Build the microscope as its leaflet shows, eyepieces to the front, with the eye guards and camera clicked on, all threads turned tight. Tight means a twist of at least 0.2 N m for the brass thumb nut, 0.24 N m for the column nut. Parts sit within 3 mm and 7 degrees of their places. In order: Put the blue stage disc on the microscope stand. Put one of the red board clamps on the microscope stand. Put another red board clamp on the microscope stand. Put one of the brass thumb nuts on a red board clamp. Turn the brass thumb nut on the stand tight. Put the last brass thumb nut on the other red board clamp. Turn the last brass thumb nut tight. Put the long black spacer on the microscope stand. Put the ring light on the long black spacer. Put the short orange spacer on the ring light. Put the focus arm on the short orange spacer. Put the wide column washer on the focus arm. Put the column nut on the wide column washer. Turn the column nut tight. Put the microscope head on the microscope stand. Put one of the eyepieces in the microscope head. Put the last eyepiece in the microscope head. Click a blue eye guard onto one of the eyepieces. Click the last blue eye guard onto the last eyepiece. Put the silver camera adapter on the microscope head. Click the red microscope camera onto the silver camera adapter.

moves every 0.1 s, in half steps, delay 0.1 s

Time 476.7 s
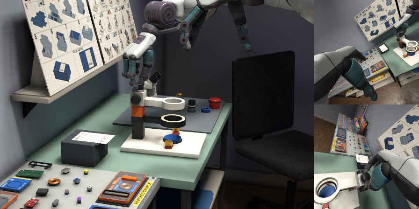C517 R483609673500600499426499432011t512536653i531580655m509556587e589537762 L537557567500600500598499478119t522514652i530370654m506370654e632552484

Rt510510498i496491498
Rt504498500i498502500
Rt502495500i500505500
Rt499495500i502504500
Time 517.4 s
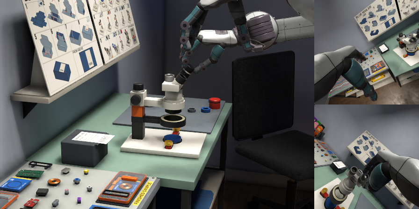C517 R528592671443582512418444489025t521533653i534581655m509578654e605583779 L537557567500600500598500478119t522514652i530370654m506370654e632552484

R519470518t500491500i500509499m500511500
R510484544499496494500t501494500i500508500e538480547
R500504569499490492500m500505500e565478567
R489520593498486486500e595482591
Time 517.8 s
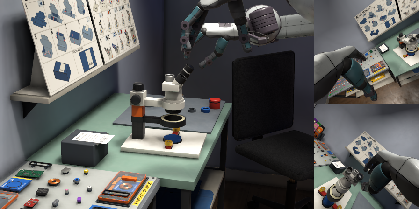C517 R530588677445583511417446487043t521526653i534590654m509589654e608580783 L537557567500600500598500478119t522514652i530370654m506370654e632552484

R486532608497480483500e614480595
R482540620496476478500e625472593
R480548626499472474500e624464584
R478552630498468472500e611458568
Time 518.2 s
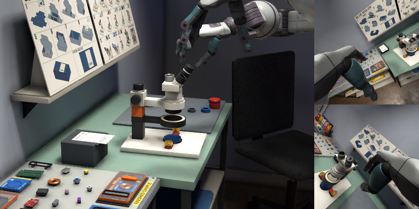C517 R528595698455589503413457475044t522526653i534591655m509590654e629576801 L538557567500600500598500478119t522514652i530370654m506370654e632552484

R476556628498468472500
R474554629501468471500
R473560626503468472500
R474562622504468474500
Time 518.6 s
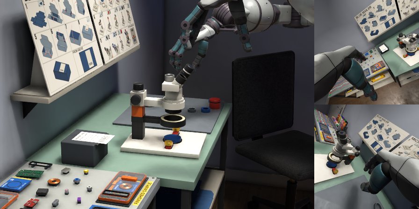C517 R524607724474596496414475455044t522526653i534591655m509590654e647568812 L538557567500600500598500478119t522514652i530370654m506370654e632552484

R476570618507470473500
R478574610508472476500
R479580601508474479500e477516488
R484580584507478483500e469518485
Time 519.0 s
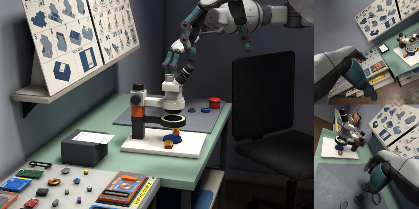C517 R520621748492600496422491438044t522526653i534591655m509590654e647568812 L538557567500600500598500478119t522514652i530370654m506370654e632552484

R488574565507484487500e473520486
R494572540506490492500e485524489
R496558519e489520492
R498536506
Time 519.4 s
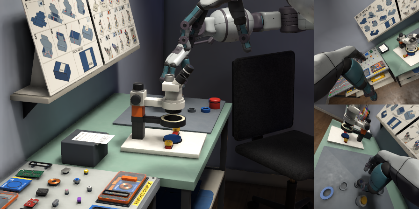C517 R518636760500600499429499430044t522526653i534591655m509590654e643573809 L537557567500600500598500478119t522514652i530370654m506370654e632552484

R500514503
hold
hold
R502512501
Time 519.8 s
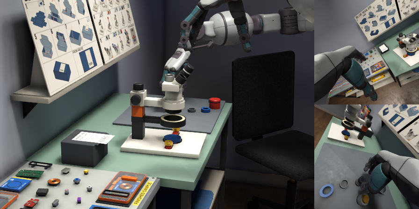C517 R518639760500600500429500430044t522526653i534591655m509590654e642574809 L538557567500600500598500478119t522514652i530370654m506370654e632552484

R502524501
R502534501
R500534500
R500532500
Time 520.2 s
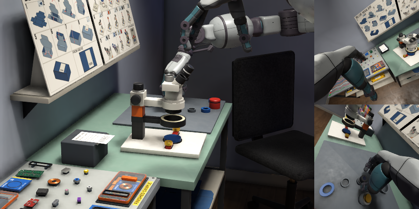C517 R519644760500600500429500430044t522526653i534591655m509590654e642576808 L538557567500600500598500478119t522514652i530370654m506370654e632552484

R500524500
R500512500
hold
hold
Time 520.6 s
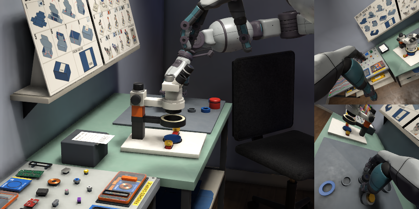C517 R519648760500600500429500430044t522526653i534591655m509590654e642578808 L538557567500600500598500478119t522514652i530370654m506370654e632552484

Rt500503500i500498500m500499500
Rt500506500i500495500m500496500
Ri500495500
Rt500504500i500495500m500496500
Rt500504500i500495500m500496500
Ri500495500m500496500
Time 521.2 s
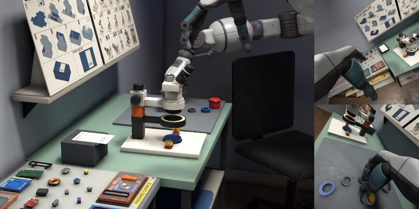C517 R519648760500600500429500430034t522531653i534585655m509586654e642578808 L538557567500600500598500478119t522514652i530370654m506370654e632552484

Rt500504500i500495500m500496501
Rt500504500i500495500m500496501
Ri500494500m500495500
Rt500499500i499500500m500494500
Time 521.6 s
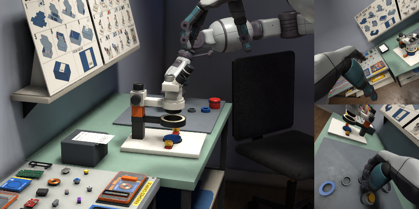C517 R519648760500600500429500430025t522535653i534580655m509581655e642578808 L538557567500600500598500478119t522514652i530370654m506370654e632552484

Rm500494500
Rt500502499i500497499m500500499
Rt500509498i500494499m500499499
Rt500513497i499492498m500497498
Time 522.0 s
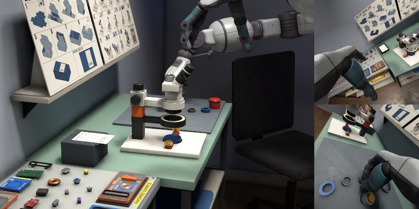C517 R519648760500600500429500430024t522533653i533579655m509576655e642578808 L538557567500600500598500478119t522514652i530370654m506370654e632552484

hold
Rt502511498
hold
hold
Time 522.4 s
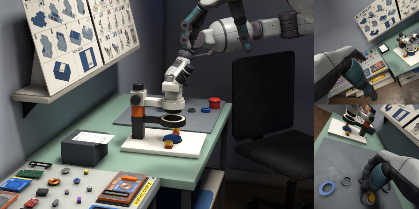C517 R519648760500600500429500430021t521535653i534578655m509577654e642578808 L538557567500600500598500478119t522514652i530370654m506370654e632552484

hold
R500486500
R500470497
R504450484499502502500e503476507
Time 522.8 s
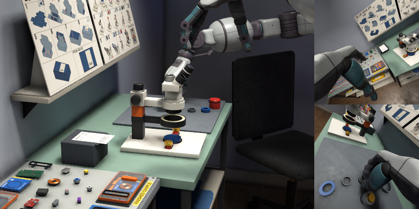C517 R519648760500600500429500430021t521535653i534578655m509577654e642578808 L537557567500600500598500478119t522514652i530370654m506370654e632552484

R510440465498504503500e506470509
R515428444498508506500t502513497i499492498m500495498
R521422429496512509500t503514497i499491498
R525414414493516513500t503515496
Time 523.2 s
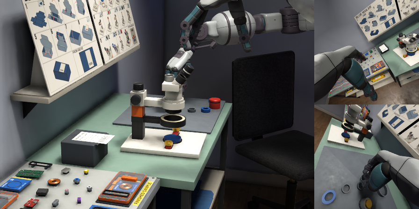C517 R520636754498600499427498432021t521536653i534578655m509577654e644573810 L537557567500600500598499478119t522514652i530370654m506370654e632552484

R527412408492518514500m499494498
R527410401493520517500e517474510
R529414398493522517500i498490497e508476506
R528412397493524520500e499484502
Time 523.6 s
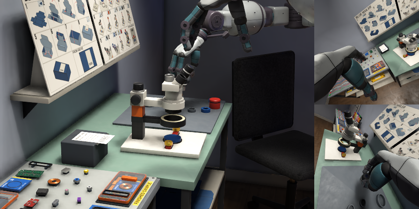C517 R525619736487599496420488442020t522536653i534578655m509576654e648568812 L538557567501600500598499478119t522514652i530370654m506370654e632552484

R529418395493524520500e487490498
R527418394495524521500
R526418393496524522500
R525418390496526522500
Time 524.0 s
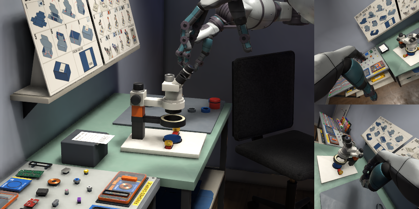C517 R530601714473596496414474457020t522536653i534578655m508576654e646565811 L538557567501600500598499478119t522514652i530370654m506370654e632552484

R523422389496526522500
R523426386499524522500e394498441
R520430384502522521500e377488421
R517436381503522520500e367482407
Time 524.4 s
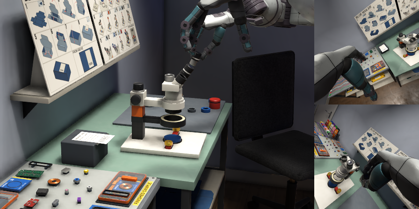C517 R534585692458591500413459473020t522536653i534578655m508576654e629566803 L538557567501600500598499478119t522514652i530370654m506370654e631552484

R515448380503520517500e366480389
R507460387502518514500e376480381
R501480400505514511500e395486385
R490510421504512508500e423502405
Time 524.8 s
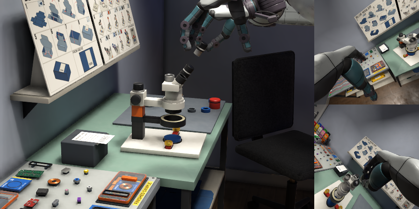C517 R537573669447585507416449485020t522536653i534578655m508576654e603563782 L537557567501600500598499479119t522514652i530370654m506370654e632552484

R479536443503508507500e451516431
R471558472e480530466
R466568493e500538493
R466560505500500500500t501514496i498489496m500496498e508534503
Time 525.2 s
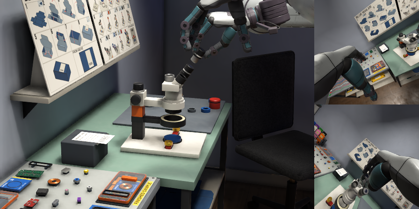C517 R533578656444582512417445489020t522536653i534578655m508576654e592565767 L537557567500600500598499478119t522514652i530370654m506370654e632552484

R471544506e506522505
R483524503
R494510501
hold
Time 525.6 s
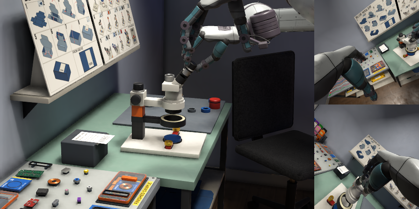C517 R528588657444582512417445489020t521536653i534577655m508576654e593570768 L537557567500600500598499478119t522514652i530370654m506370654e632552484

hold
hold
hold
R498502499
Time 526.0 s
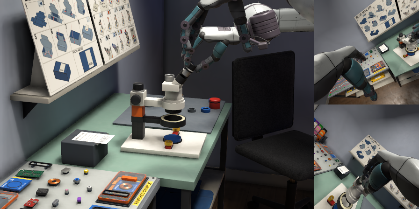C517 R528588657444582512417445489020t521536653i534577655m508576654e593570768 L538557567500600500598500478119t522514652i530370654m506370654e632552484

R496504499
R493506503
R493508503
R493510503
